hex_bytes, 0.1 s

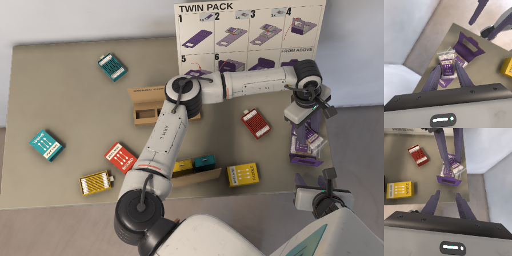R 316 1076 191, 6 87 50, 99 0 -11, 52. L 334 1109 334, 24 93 -28, -75 0 -66, 46. Base. Camera 1147, -1 95 30, 100 1 0

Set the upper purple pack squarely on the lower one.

80080080080080080098E82880B7B881F8007B1A51800800800
